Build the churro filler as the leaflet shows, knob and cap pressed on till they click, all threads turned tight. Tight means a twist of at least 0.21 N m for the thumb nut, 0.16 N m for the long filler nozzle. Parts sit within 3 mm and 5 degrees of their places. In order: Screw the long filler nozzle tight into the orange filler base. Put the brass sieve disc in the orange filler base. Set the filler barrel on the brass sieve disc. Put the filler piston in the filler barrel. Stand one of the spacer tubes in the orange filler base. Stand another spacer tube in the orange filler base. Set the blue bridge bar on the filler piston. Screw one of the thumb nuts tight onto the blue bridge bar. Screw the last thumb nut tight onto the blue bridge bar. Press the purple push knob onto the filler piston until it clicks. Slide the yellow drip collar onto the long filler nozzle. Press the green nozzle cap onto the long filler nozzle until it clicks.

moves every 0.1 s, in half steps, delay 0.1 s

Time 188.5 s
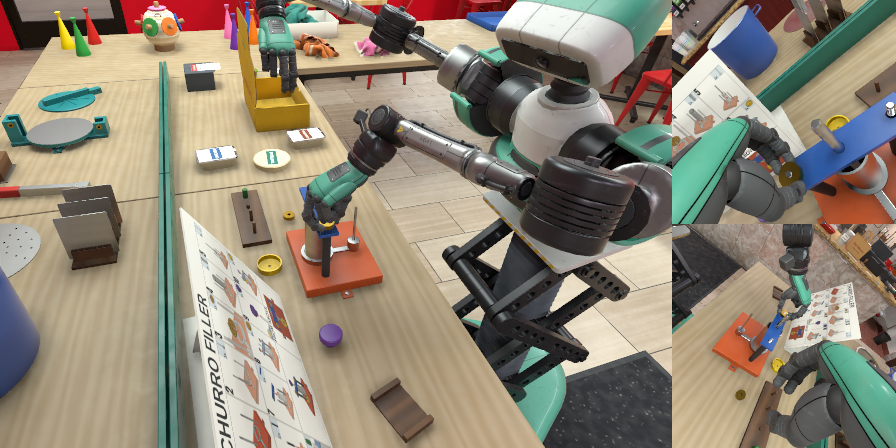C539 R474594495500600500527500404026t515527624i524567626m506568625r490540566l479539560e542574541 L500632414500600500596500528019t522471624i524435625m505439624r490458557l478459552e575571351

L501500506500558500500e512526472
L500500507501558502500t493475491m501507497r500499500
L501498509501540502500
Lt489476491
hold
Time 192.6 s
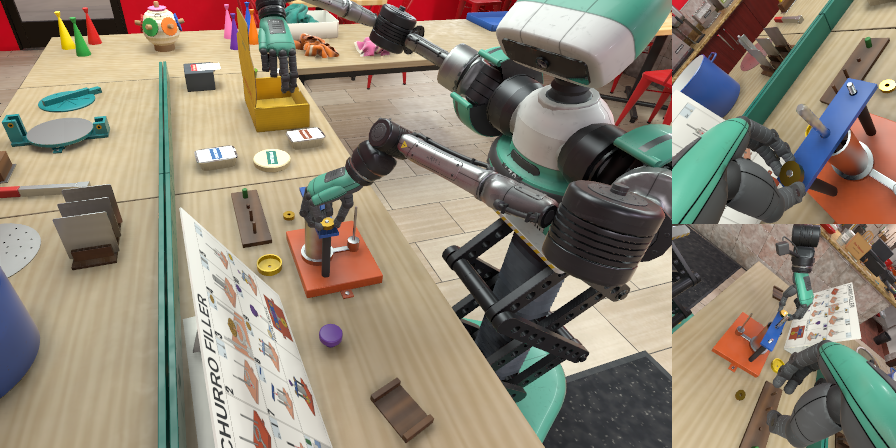C539 R474594494500600500527500404026t515527624i524567626m506568625r490540566l479539560e542574541 L499632413500600500599500488019t521471624i524435626m505441623r490457556l478459551e580574344

L503500510500484500500t501501500i500499500
L503500510500466500500t500501500i500498500m500497500
L503500510502442499500t500501500i500498500m500497500e466490545
L504500507502422499500t500502499i500497500m500496500e455488563
L505500504500410500500e452492574
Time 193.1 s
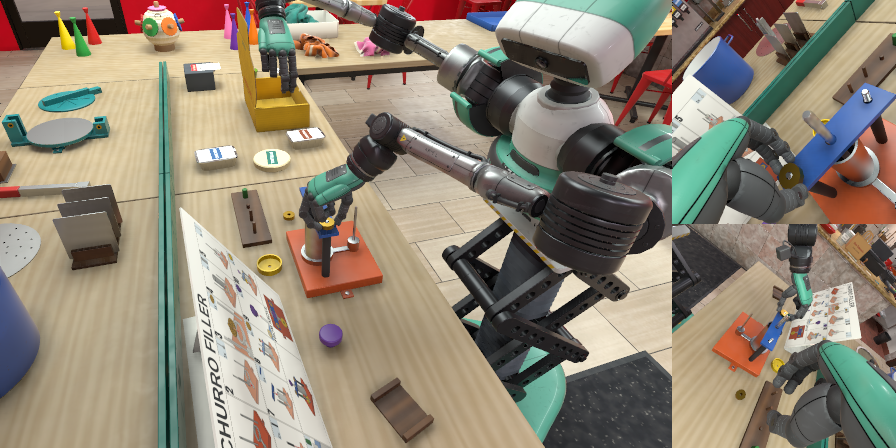C539 R474595495500600500527500404026t515527624i524567626m506568625r490540566l479539560e542574541 L499632414500600500599500511025t523474624i524432626m504437624r490458556l478459551e577572347

L504502502497410499500t493500500i500505499m502497501r500502510l501502508
L504502502497426499500t493502501i500507500m502497502
L505502501500446500500t494502501i500506500m501497501
L505502501500470500500i500505500
Lt499494499i499503499m500503499
